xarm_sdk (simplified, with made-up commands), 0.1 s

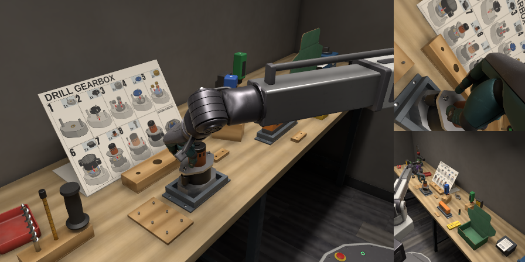R 717 343 124, -12 -33 -94, 93 -37 1, 7, tips 15 30 122, 15 68 123, 6 36 87, -8 31 77, -18 32 69. Base. Camera 470 971 575, 29 -83 -48, -95 -32 -1
arm.set_servo_cartesian([717.3, 343.0, 124.5, 179.1, 20.2, 67.9])
arm.set_gripper_position(67)
arm.move_thumb(15.1, 29.7, 122.2)
arm.move_index(15.4, 67.9, 122.7)
arm.move_middle(6.2, 36.0, 86.7)
arm.move_ring(-8.2, 31.4, 77.3)
arm.move_little(-18.3, 32.1, 69.3)
base.move(0.0, 0.0, 0.0)

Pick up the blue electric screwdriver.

arm.set_servo_cartesian([717.1, 343.0, 127.3, 179.1, 20.3, 67.9])
arm.set_gripper_position(59)
arm.move_thumb(15.3, 29.4, 122.2)
arm.move_index(15.1, 66.3, 122.6)
arm.move_middle(6.2, 36.0, 86.8)
arm.move_ring(-8.2, 31.5, 77.6)
arm.move_little(-18.1, 32.5, 70.9)
base.move(0.0, 0.1, 0.0)
